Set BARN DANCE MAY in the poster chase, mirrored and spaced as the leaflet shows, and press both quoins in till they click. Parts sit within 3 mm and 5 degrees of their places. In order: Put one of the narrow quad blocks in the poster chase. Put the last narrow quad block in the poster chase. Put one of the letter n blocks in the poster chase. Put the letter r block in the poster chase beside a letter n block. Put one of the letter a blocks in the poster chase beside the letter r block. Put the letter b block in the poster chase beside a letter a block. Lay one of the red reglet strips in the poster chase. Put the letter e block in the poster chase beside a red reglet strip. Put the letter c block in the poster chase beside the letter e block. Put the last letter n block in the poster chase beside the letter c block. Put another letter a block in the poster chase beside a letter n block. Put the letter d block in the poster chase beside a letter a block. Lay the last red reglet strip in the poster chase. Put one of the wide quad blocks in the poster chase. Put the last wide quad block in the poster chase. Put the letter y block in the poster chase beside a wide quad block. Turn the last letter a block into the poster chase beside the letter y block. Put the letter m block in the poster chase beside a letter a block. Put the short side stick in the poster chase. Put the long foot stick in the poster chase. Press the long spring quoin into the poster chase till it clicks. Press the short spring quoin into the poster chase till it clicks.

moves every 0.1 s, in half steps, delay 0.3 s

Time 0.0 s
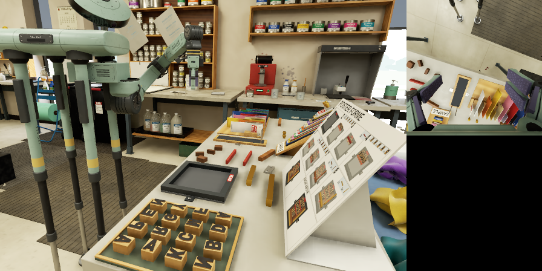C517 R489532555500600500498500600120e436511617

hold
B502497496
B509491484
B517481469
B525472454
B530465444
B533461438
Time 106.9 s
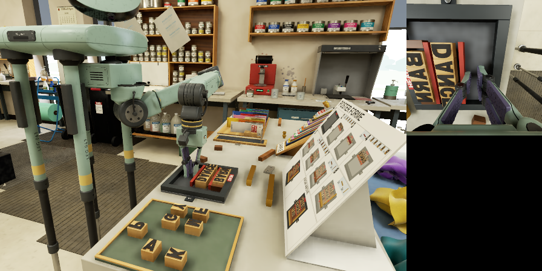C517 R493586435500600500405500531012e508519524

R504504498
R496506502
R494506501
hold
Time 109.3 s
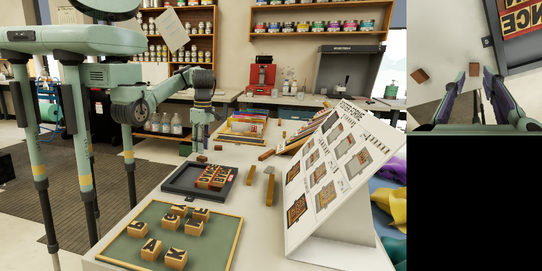C517 R500577471500600500441500419038e479520559

R500508500
R501518498500502500500
R501526498
R500528500
R499528502
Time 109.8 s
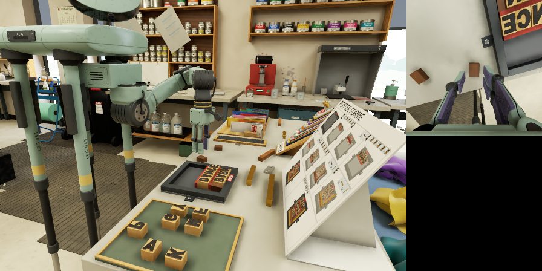C517 R500578471500600500441500419038e479520559

R500526500
R500516500
hold
hold
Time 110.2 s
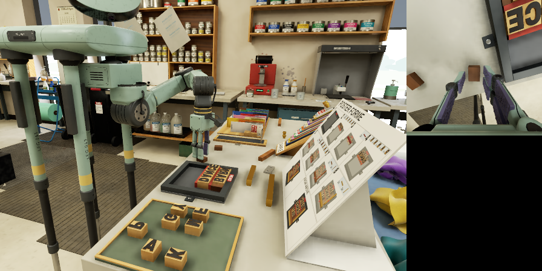C517 R500583471500600500440500420038e480522559

R500500500500500500482
hold
hold
hold
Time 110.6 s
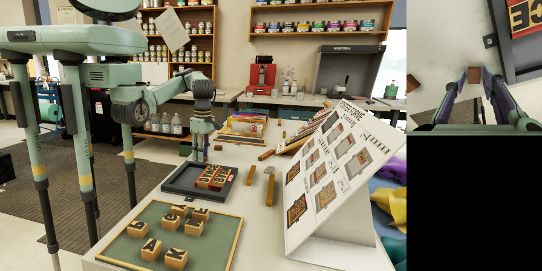C517 R500585471500600500440500420038e481523559

hold
hold
hold
hold
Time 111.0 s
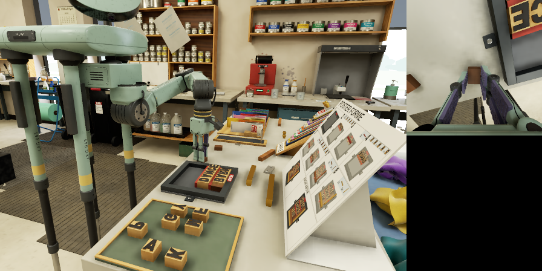C517 R500586471500600500440500420025e481523559

R500482500
R500464500
R501454496500498500500
R500452487500496500500
R497458468500490500500
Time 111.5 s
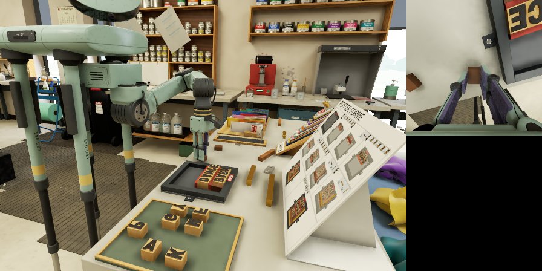C517 R500583471500600500440500420025e480523559

R492468447500482500500e538466456
R490484423500474500500e567484437
R489494407500468500500e585500419
R489506407499468502500e582510416
